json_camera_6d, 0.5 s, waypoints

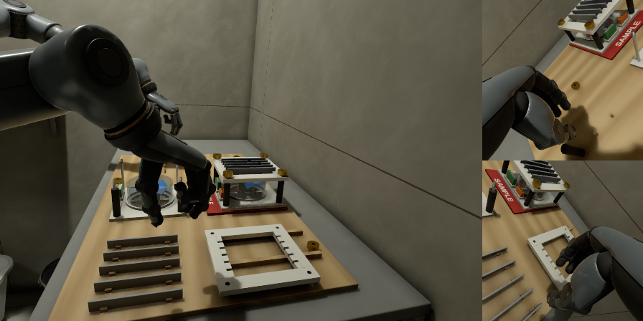R -98 74 413, -7 95 30, 75 -15 64, 38, tips 17 20 124, 26 74 125, 6 74 124, -13 40 66. L -253 -91 933, -6 95 30, -100 -7 1, 22, tips 17 -27 124, 25 -66 125, 6 -66 125, -13 -40 66. Base. Camera 1171, 7 -95 -31
{"right": {"position": [-0.098, 0.074, 0.413], "rotation": [-0.652, -0.276, 0.706, 0.755, -0.147, 0.640], "gripper": 0.038, "thumb": [0.017, 0.020, 0.124], "index": [0.026, 0.074, 0.125], "middle": [0.006, 0.074, 0.124], "ring": [-0.013, 0.040, 0.066]}, "left": {"position": [-0.253, -0.091, 0.933], "rotation": [-0.034, 0.303, -0.952, -0.997, -0.072, 0.013], "gripper": 0.022, "thumb": [0.017, -0.027, 0.124], "index": [0.025, -0.066, 0.125], "middle": [0.006, -0.066, 0.125], "ring": [-0.013, -0.040, 0.066]}, "base": [0.000, 0.000, 0.000]}

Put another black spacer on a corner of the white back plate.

{"right": {"position": [-0.098, 0.074, 0.413], "rotation": [-0.652, -0.276, 0.706, 0.755, -0.147, 0.639], "gripper": 0.038, "thumb": [0.017, 0.020, 0.124], "index": [0.026, 0.074, 0.125], "middle": [0.006, 0.074, 0.125], "ring": [-0.013, 0.040, 0.066]}, "left": {"position": [-0.275, -0.096, 0.993], "rotation": [0.004, 0.306, -0.952, -0.997, -0.066, -0.026], "gripper": 0.022, "thumb": [0.017, -0.027, 0.124], "index": [0.025, -0.066, 0.125], "middle": [0.006, -0.066, 0.125], "ring": [-0.013, -0.040, 0.066]}, "base": [0.000, 0.000, 0.000]}
